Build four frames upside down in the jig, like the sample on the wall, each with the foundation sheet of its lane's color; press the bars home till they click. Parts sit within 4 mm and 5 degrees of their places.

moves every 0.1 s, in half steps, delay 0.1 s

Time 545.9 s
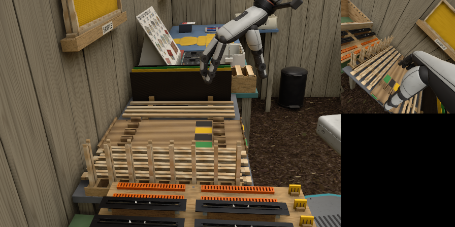C525 R544579469501600500400501492136t521485675i530648677m506649678r482650673l460647646e679502487

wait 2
R501500502i501500500m501500500r500485502l500497502
Ri503500500m502500500r501441491l502469509
Rm503500500r502417458l509424494
Ri502501500r503433425l510416453
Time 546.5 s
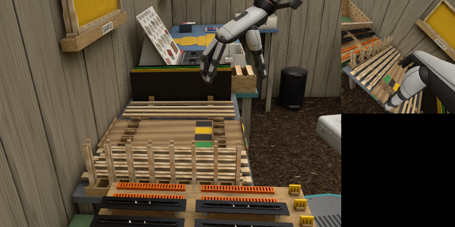C525 R544579469501600500400501492136t521485675i532648677m507649678r483603669l462623654e679502487

Rr502472437l506450436
Rl501488454
Rl500502481
Rr500500497
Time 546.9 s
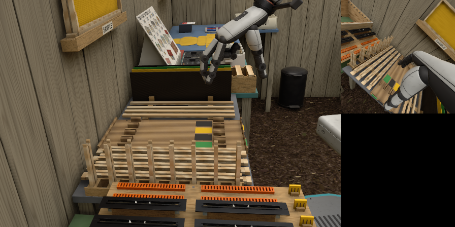C525 R544579469501600500400501492136t521484675i533648677m509649678r485557596l469554590e679502487

Rl501501496 B505503500
B516509500
B530516500
R495502497 B538521499
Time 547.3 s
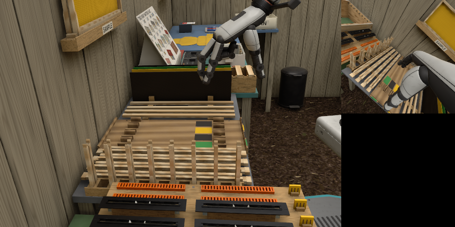C525 R541578467500600500400500492136t521484675i533648677m509649678r485557593l470555585e676502485

B539522499
B531517500
B518510500
hold
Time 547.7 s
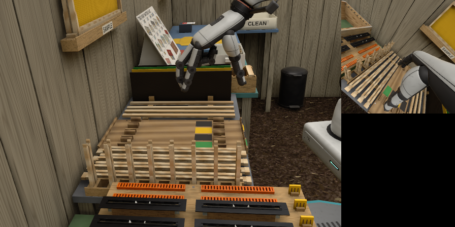C525 R525579457501600501400501492136t521484675i533648677m509649678r485557593l470555585e661502475

hold
hold
hold
hold
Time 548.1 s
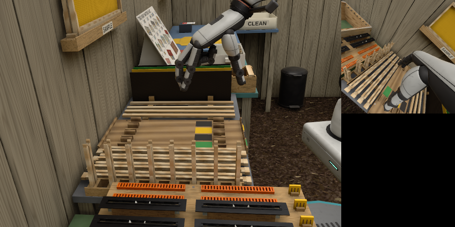C525 R526579457501600500400501493136t521484675i533648677m509649678r485557593l470555585e660502475

hold
R501500502500502500500i501499500
R493502504500510500500t500506502i501494501m500494500
R487506506500522500500t500511501i500489500m500488500
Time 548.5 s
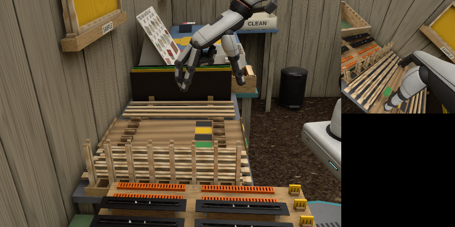C525 R525579458501600500400501494136t521484675i534644679m509649678r485557593l470555585e660502475

R481510507500530500500t500511501m500488500
R477510509500536500500t500511500i500496498m500488500
R476512509500538500500t500511500i500494499m500488500
R476512509501538502500t500511500i500489500m500488500
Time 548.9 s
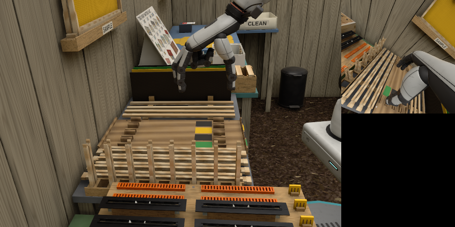C525 R521581459501600500402502518112t522500677i533634678m509632678r485557593l470555585e656501475

R478514510502536501500t500511500i500488500m500488500
R476512511502538501500t500511500i500488500m500488500
R476512509500538500500t500510500i500488500m500488500
R477512509500536500500t500509500i500488500m500488500
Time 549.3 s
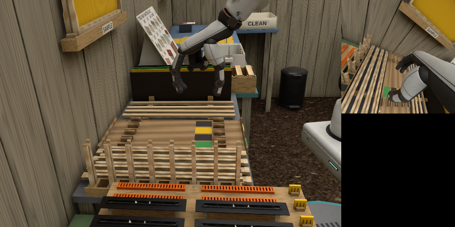C525 R516584461501600500411501545082t522514677i533618678m509616678r485557593l470555585e648501474

R478514510502536499500t500509500i500488500m500488500
R478514510502538499500t500509500i500488500m500488500
R476512511502538499500t500510500i500488500m500488500
R476512509500538500500t500510500i500495500m500495500
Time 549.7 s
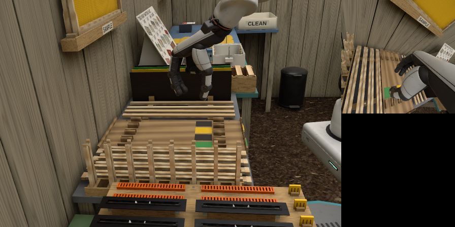C525 R511587463501600500427501568054t522526677i533602678m509600678r485557593l470555585e638501471

R477512509500536500500t500511500i500495500m500496500
R478512510502536499500t500503499m500497499
R478512510502538499500t501513497i499489498m500491497r500501497l501501497
R478514510500536500500t500503500i500498500m501500500r500501500l501500500
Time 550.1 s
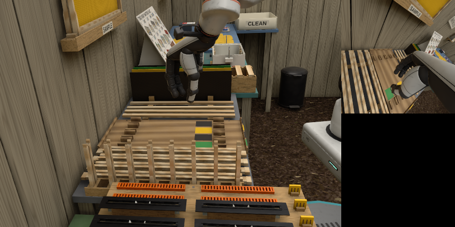C525 R505589465501600500449500586037t522536676i533595678m509593677r486557593l470555585e625503468

R478514510500536500500t500508499i500497499m500498500r500500499l500500499
R478512510500538500500t499496502i501504501m500504502r500500502l500499501
R476512511500538500500t499497501
R476514511500536500500
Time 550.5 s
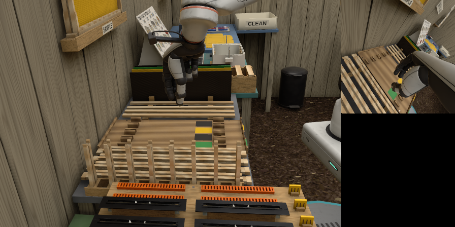C525 R500592467500600500476500597031t522541676i533592678m509593678r486557593l469555584e613507464

R477522509501536498500m500501500
R479536506499536498500
R480566497500532500500
R485590490500524500500
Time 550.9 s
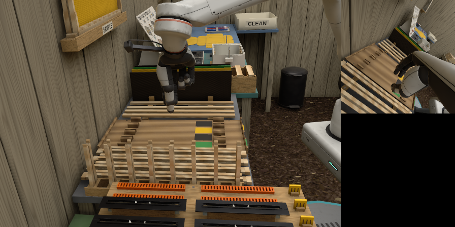C525 R495599469501600500503500600034t521539677i534594678m509594678r486557594l470555584e599514461

R491604484500514500500
R497600482
R501584483
R501558489
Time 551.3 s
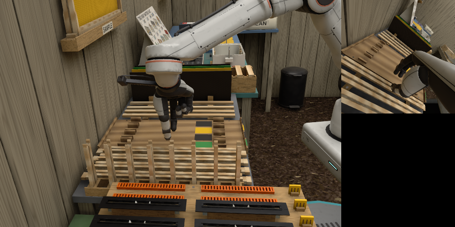C525 R493621465501600500512500599034t521539677i534594678m509594678r486557594l470555584e588522458

R501528496
R502506499
hold
hold
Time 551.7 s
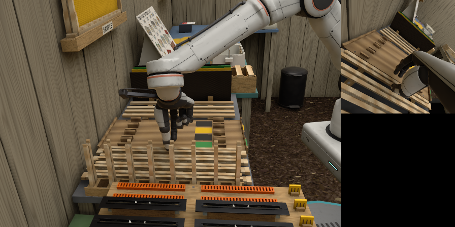C525 R493627464501600500512500599034t521539677i534594678m509594678r486557594l470555584e586524456

hold
hold
hold
R503496503
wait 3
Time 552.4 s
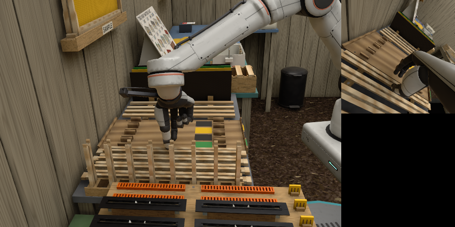C525 R493626464501600500512500599034t521539677i534594678m509594678r486557594l470555584e587523457

R502518501500502500500
R503536503
R503538510
R504522513501500502500t500504500i500497500m500497500
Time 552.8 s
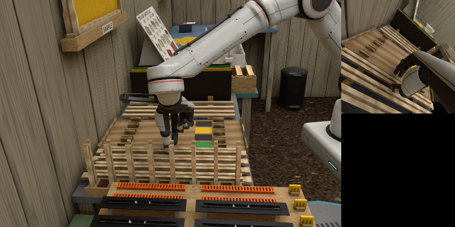C525 R493631464501600500512500599034t521538677i534594678m509594678r486557594l470555584e585525456

R503512512t500501500i500495500m500495500
R502504506i500494500m500495500
Ri500494500m500495500
Ri500494500m500495500
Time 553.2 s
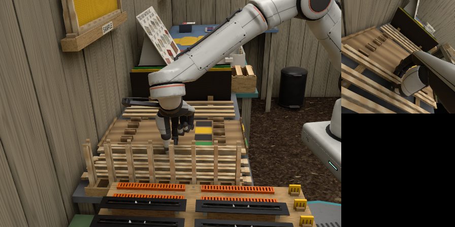C525 R494634466500600500513500599028t521540677i534588678m509589678r486557594l470555584e585525457

Ri500494500m500495500
Ri500499500m500494500
Rm500498500
Rt501510498i499495498m500498498r500500499l501501499
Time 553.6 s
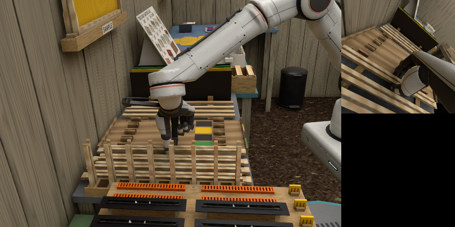C525 R494634466500600500513500599025t521538677i534584679m509584679r486557594l470555584e585525457

Rt502518496i499491498m500495497r500500496l501501497
Rt502522494i498489497m499491496l501501496
Rr500500496l501501496
Ri498489496m499490496r500500496l501501496
R502496501r500501496
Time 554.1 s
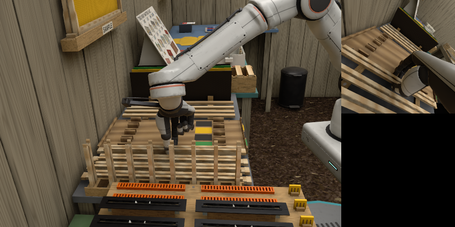C525 R494634466500600500513500599022t521541677i534583679m509584678r486557589l470556580e585525457

R503474503r500501496l500501497
R503450510r500501496l500501497
R505450538
R508470564r500501496l500501497
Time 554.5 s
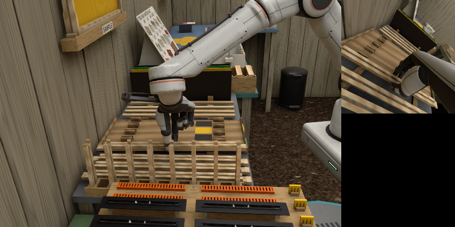C525 R494629467500600500513500599022t521541677i534583678m509584678r486558584l470558576e586523457

R509498562
R505512540
R503512518m500491496r499502499l500501499
hold
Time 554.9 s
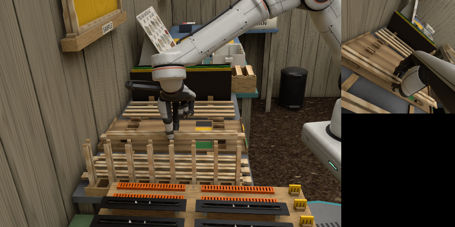C525 R495627478501600500512500599022t521541677i534583678m509584678r486559580l469559573e589520462

R502498501
hold
R502500499500502500500
R502504499502504501500
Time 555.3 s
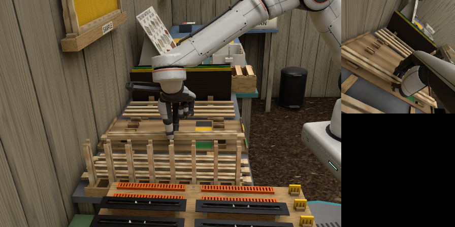C525 R495628479500600500513500599022t521541677i534583678m509584678r486560580l469560573e589520462

R502512499502504501500
R502518499
R502520499501502502500
R502520499
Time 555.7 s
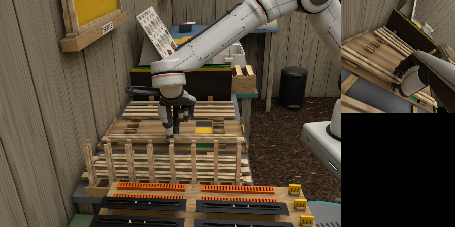C525 R495631479500600501515499599022t521540677i534583678m509584678r486560580l469560573e587522462

R502518499
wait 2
R501500502
hold
Rt502516496i498492497m499493497r500501499
